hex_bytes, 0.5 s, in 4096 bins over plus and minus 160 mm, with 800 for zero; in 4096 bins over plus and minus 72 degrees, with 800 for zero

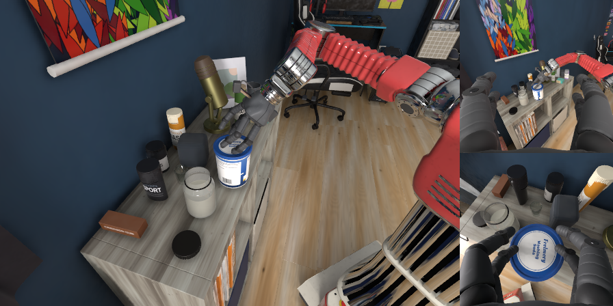R -10 378 528, -66 75 -5, -8 0 100, 66, tips 18 -42 147, 18 40 147, -18 40 147, -18 -40 147. L 262 93 138, -51 7 86, 85 14 50, 126, tips 18 74 147, 18 -74 147, -18 -74 147, -18 74 147. Camera 535, -1 63 77, 100 2 0

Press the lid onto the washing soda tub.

79980A87580080080076980080080080080080080080E7FE800800800800800800800800800000800800800800800800800800800800800800
